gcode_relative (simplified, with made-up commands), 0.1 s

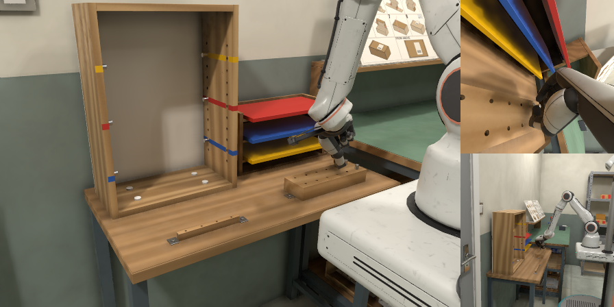R 568 -279 59, -5 -48 -87, 85 -48 22, 3, tips 24 49 155, 25 85 157, 9 62 106, -14 57 94, -30 56 84. Base. Camera -181 561 480, 80 -49 -35, -52 -85 0

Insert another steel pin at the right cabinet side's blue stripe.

G91 G1 X0.0 Y0.0 Z-2.4
